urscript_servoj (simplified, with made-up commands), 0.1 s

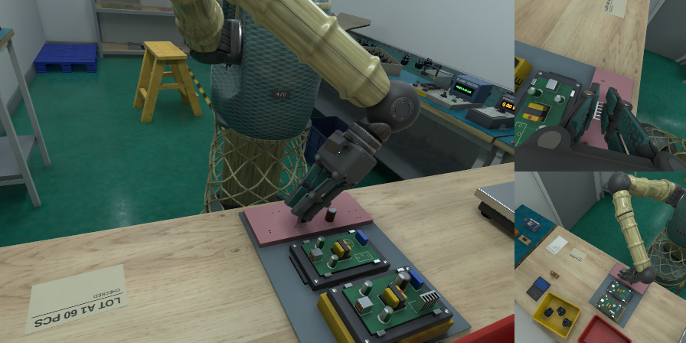R joints 125 14 53 104 102 90 150, 712 -60 73, 14 -56 -81, -97 -25 0, 14. Torso joints 516. Camera 1141 -246 441, -81 17 -56, 14 98 11
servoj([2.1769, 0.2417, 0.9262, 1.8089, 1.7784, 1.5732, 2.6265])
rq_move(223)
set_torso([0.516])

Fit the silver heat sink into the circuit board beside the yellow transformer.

servoj([2.1973, 0.2649, 0.9513, 1.8608, 1.6909, 1.5338, 2.4905])
rq_move(255)
